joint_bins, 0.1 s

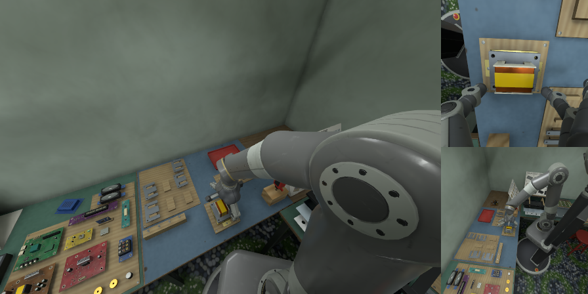R joints -25 6 11 137 -13 42 -9, 349 205 61, 2 1 -100, 81 59 2, 107, tips 0 -67 176, 30 124 157, 0 63 178, -30 125 157. Torso joints 665. Base. Camera 22 173 734, 72 14 -68, 20 -98 0

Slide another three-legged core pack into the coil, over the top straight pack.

127 125 130 119 125 143 124 164 128 131 128 128 126 130 128 123 128 128 127 129 128 128 128 128
